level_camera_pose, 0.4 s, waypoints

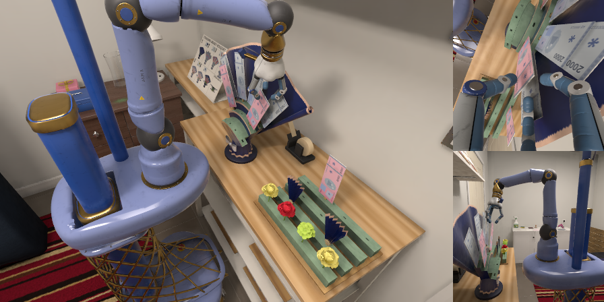R 118 383 729, 1 93 36, 89 -17 42, 40, tips 0 -28 146, 24 14 147, -25 14 147. Base. Camera 754, -1 65 76, 100 2 0
R530596432501593536589483542040t500500500i500500500m500500500 B500500500

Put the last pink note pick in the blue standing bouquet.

R530588423502594534589483542041i499499500m501500500
